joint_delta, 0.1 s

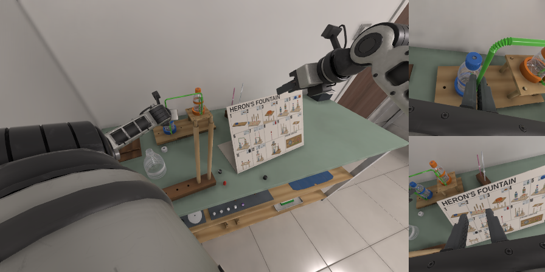R joints 83 -7 -60 55 71 -65 -8, 579 180 369, 32 64 -70, 89 -45 0, 31. L joints -21 49 20 106 6 -63 61, 390 603 153, 50 64 -58, 79 -61 0, 4. Torso joints 477. Base. Head 45 43. Camera 99 59 574, 51 51 -69, 71 -71 0

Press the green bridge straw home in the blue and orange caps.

L500504505504509492495496 B500500500 E499500
